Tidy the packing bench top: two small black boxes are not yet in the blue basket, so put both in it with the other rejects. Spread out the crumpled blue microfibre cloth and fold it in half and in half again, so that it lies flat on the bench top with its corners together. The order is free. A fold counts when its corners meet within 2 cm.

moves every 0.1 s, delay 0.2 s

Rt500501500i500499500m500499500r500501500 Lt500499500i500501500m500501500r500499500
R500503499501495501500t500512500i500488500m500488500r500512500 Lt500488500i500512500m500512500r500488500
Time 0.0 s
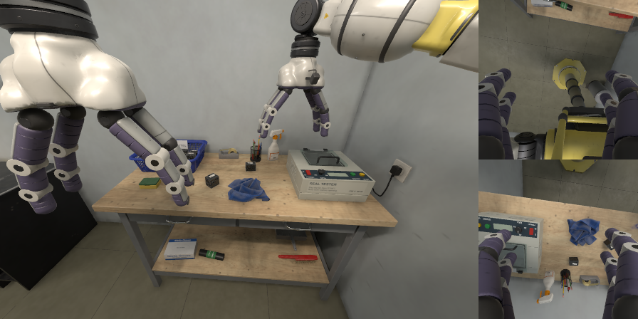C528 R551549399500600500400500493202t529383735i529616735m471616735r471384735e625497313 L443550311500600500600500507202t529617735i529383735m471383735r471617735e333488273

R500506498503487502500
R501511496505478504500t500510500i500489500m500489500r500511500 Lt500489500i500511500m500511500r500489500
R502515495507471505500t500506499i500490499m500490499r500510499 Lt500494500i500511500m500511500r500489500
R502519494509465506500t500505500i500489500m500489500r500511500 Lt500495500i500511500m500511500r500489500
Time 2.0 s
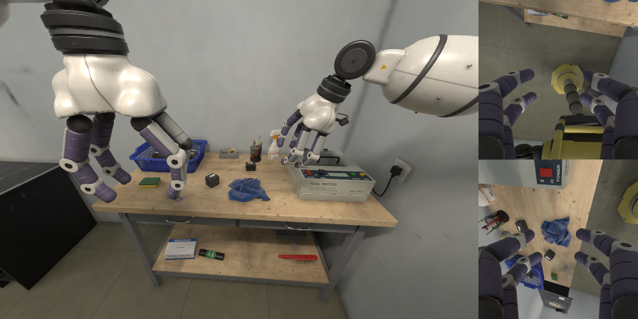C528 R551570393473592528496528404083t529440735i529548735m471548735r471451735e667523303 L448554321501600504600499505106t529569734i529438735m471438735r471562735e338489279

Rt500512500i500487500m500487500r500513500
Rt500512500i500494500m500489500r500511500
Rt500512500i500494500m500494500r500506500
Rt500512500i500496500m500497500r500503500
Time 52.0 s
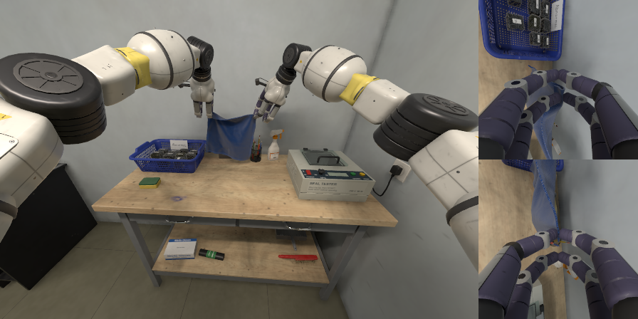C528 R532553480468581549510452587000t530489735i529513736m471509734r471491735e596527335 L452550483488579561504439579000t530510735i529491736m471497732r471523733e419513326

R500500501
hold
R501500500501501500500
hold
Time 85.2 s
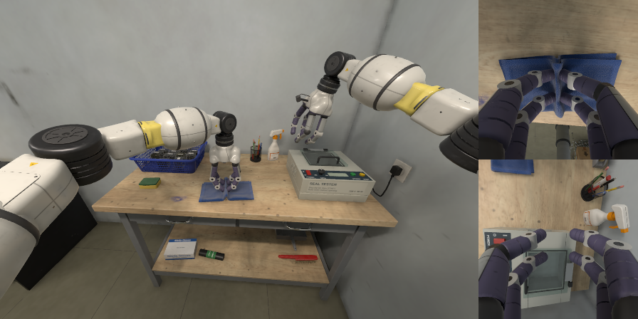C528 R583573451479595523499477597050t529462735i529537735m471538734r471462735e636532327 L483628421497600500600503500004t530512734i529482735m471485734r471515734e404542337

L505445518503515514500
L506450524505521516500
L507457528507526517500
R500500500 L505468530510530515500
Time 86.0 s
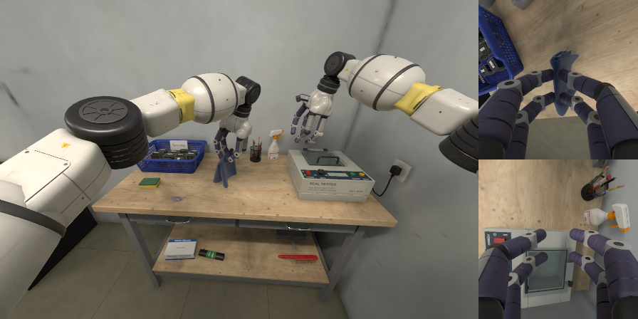C528 R583573451479595523499477597050t529462735i529537735m471538734r471462735e636533327 L485593441472592527577538449004t531511734i529482735m471485735r471514734e427526331

L501502526516531505500
L500504526517531508500e450492496
L500504525517529509500
Re499497499 L501504523517526510500
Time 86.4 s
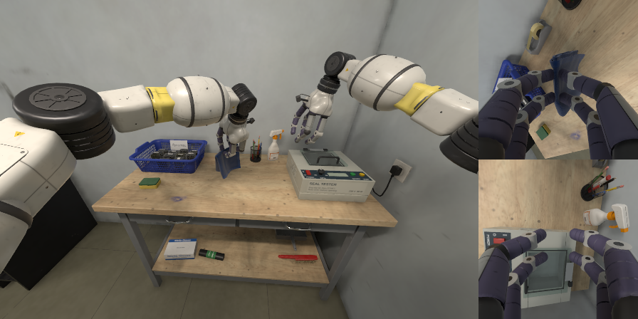C528 R583573451479595523499476597050t529462735i529537735m471538734r471462735e637533327 L486593454483580558544559432004t531511734i529482735m471485735r471514734e408522331

L500504521516522510500
L501504516514518509500
L501503511510512507500
L500502505505506503500
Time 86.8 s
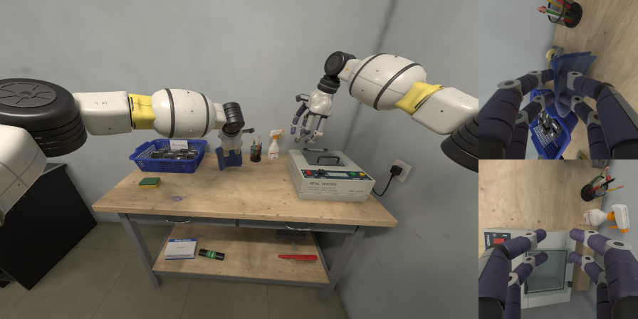C528 R583573451479595523499476597050t529462735i529537735m471538734r471462735e636532326 L487593465495561579509579439004t531511734i529482735m471485735r471514734e397522330

L500501501
L500500500500501500500
hold
hold
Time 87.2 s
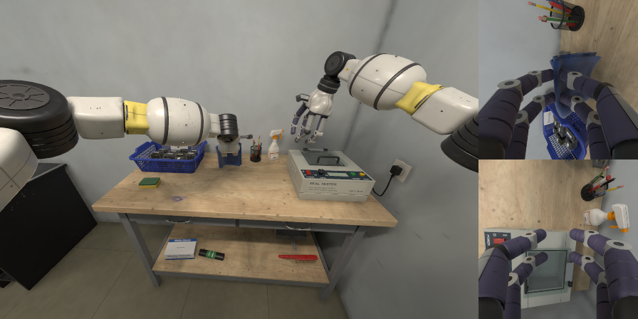C528 R583573451479595523499477597050t529462735i529537735m471538734r471462735e636532326 L487593467498556583502583444004t531511734i529482735m471485735r471514734e395522330

hold
L500508495
L500518488
L500526477501501501500
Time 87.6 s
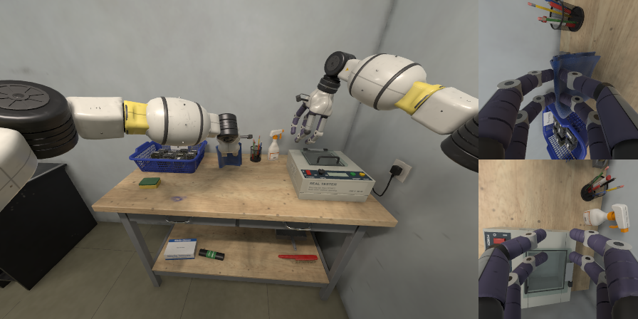C528 R583573451479595523499477597050t529462735i529537735m471538734r471462735e636532326 L487594467499556583502583444004t531511734i529482735m471485735r471514734e395522330

L500527467
L501520457501500501500
L502513451
L502511451500500501500e490488493
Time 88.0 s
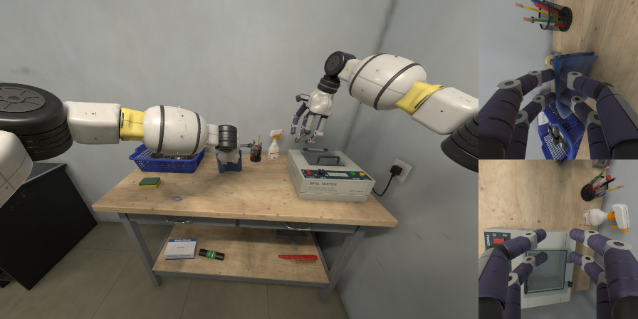C528 R583573451479595523499477597050t529462735i529537735m471538734r471462735e636532326 L487604456499555583501583445004t531511734i529482735m471485735r471514734e389523329

L501514452
L501519453499499501500
L501522455500499501500
L502527455
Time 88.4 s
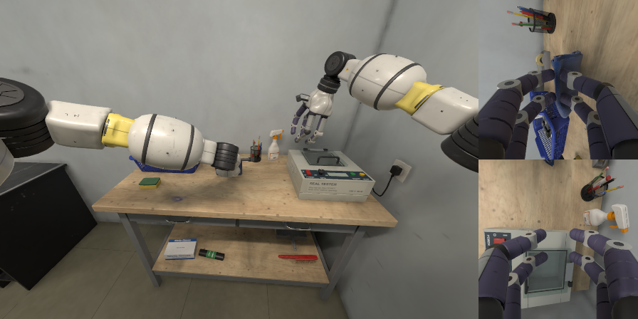C528 R583573451479595523499477597050t529462735i529537735m471538734r471462735e636532326 L488609435500553585501585447004t531511734i529482735m471485735r471514734e384520327

L501527459
L501525464
L501522468e508504503
L501517475e508503503
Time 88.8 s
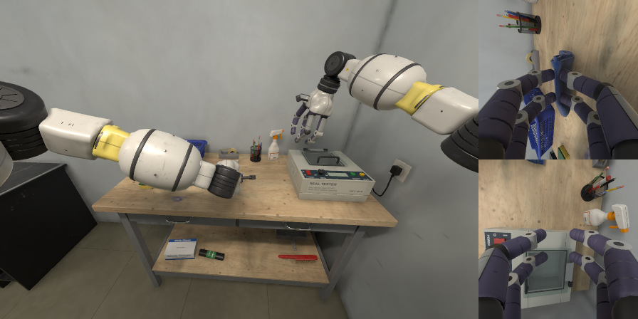C528 R583573451479595523499477597050t529462735i529537735m471538734r471462735e636532326 L488619418500553585501585447004t531511734i529482735m471485735r471514734e384522328

L501513480e507501502
L501511483
L501509485500500501500
L500505492
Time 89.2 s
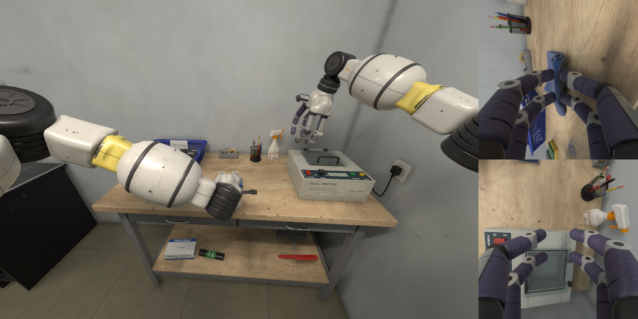C528 R583573451479595523499477597050t529462735i529537735m471538734r471462735e636532326 L488627406499553585501585447004t531511734i529482735m471485735r471514734e387524329

hold
L500500500
hold
hold
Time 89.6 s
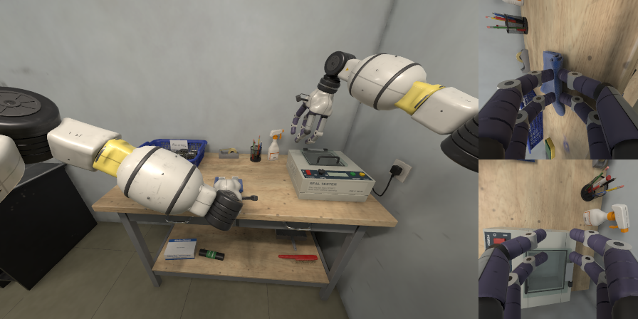C528 R583573451479595523499477597050t529462735i529537735m471538734r471462735e636532326 L488629403499553585501585447004t531511734i529482735m471485735r471514734e387525330

hold
L500500500500500500500t498482491i500531485m500530485r500472486
Lt498495495i500516492m500514492r500488493
Lt498511500i500498498m500495498r500507499
Lt499516501i500490500m500488500r500513501
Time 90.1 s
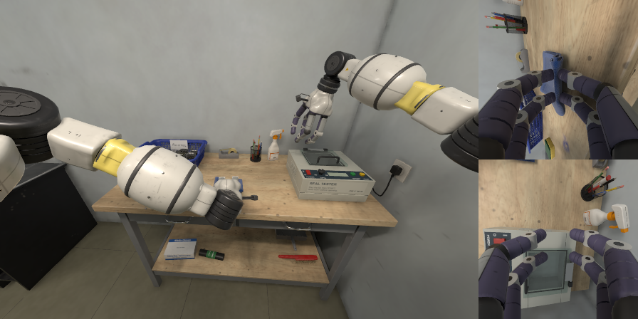C528 R583573451479595523499477597050t529462735i529537735m471538734r471462735e636532326 L488629402499553585501585447004t531512734i529482735m471485735r471514734e387525330

Lt500515502i500488501m500486501r500514502
Lt500510501i500490501r500511502
Lt500502500i500497500m500496500r500510501
Lm500501500r500510502
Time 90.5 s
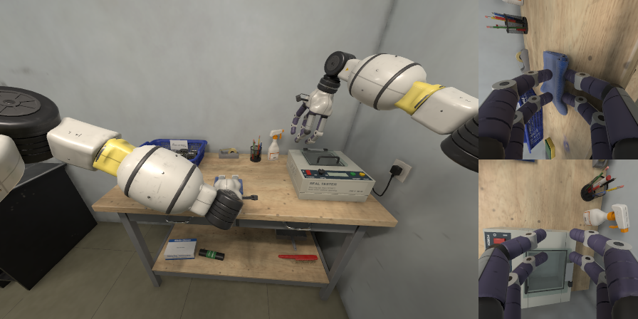C528 R583573451479595523499477597050t529462735i529537735m471538734r471462735e636532326 L488628403499553585501585447032t530529735i529472735m471472734r471524734e387525330

L500500495m500501500r500505501
L500495488t500496499i500505499m500505499r500497500
L500483482497499499500t500494498i500510497m500509497r500491498
L501467480493499499500t500494498m500509497r500489497
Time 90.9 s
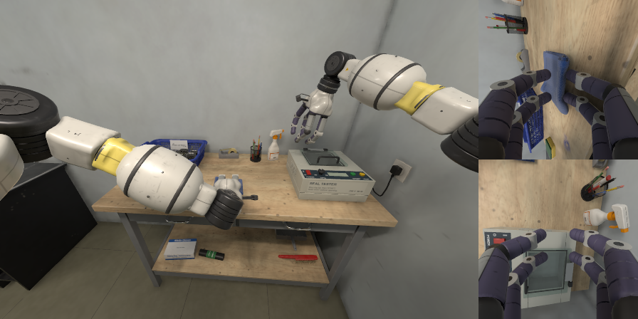C528 R583573451479595523499477597050t529462735i529537735m471538734r471462735e636532326 L488627400499553585501585447030t529528734i529472734m471472734r471527734e387523329

L500454485487500500500i500505499m500505499r500494499
L499446495481500500500t500504501i500493502m500493502r500509502
L499443506479499500500t500505502i500492503m500492503
L500445512480499499500
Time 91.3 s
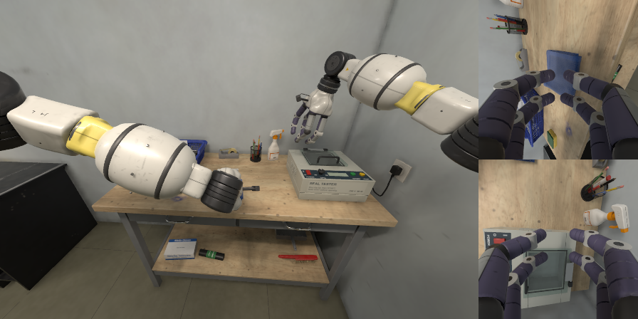C528 R583573451479595523499476597050t529462735i529537735m471538734r471462735e636532327 L488611394499566575501575434018t529523733i529479732m471479732r471519733e380512322

L501455512483500499500i500497501
L500467509488500499500
L500480506494500499500
hold
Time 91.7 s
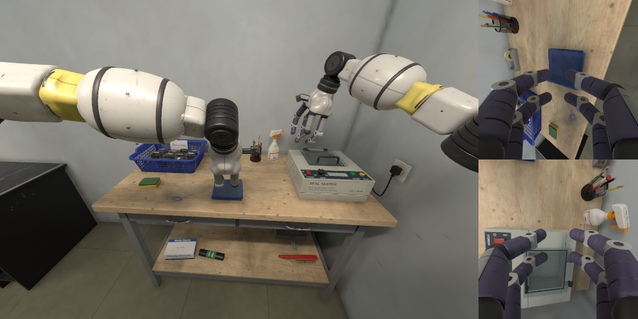C528 R583573451479595523499477597050t529462735i529537735m471538734r471462735e636532326 L488592397499583555501555417030t529528735i529473735m471473735r471527734e377506318

hold
hold
hold
hold
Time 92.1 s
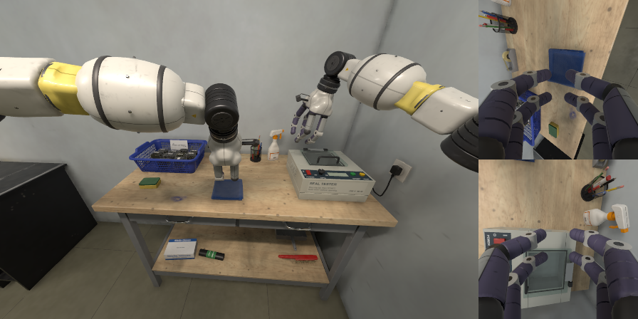C528 R583573451479595523499477597050t529462735i529537735m471538734r471462735e636532326 L488590397499584554502554416030t529528735i529472735m471473735r471527734e376506318

hold
hold
hold
hold
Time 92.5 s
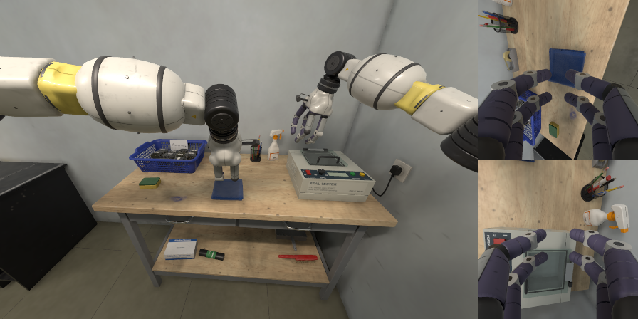C528 R583573451479595523499477597050t529462735i529537735m471538734r471462735e636532326 L488590397499584555502555416030t529528735i529472735m471473735r471527734e376506318

hold
hold
hold
hold
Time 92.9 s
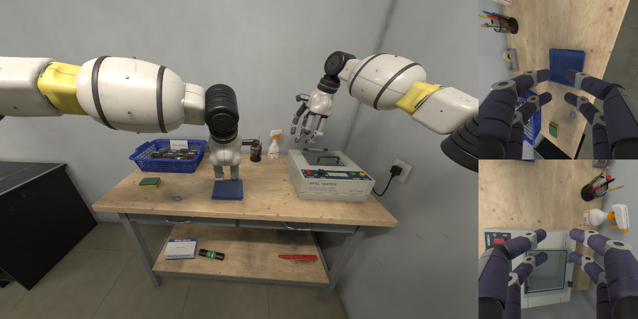C528 R583573451479595523499477597050t529462735i529537735m471538734r471462735e636532326 L488590398499584555502555416030t529528735i529472735m471473735r471527734e376506318

hold
hold
hold
hold
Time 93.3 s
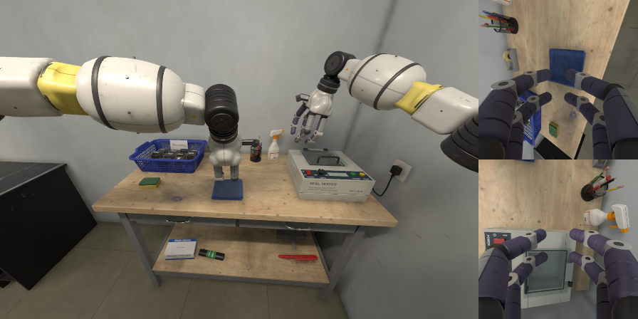C528 R583573451479595523499477597050t529462735i529537735m471538734r471462735e636532326 L488590398499584555502555416030t529528735i529472735m471473735r471527734e376506318

done
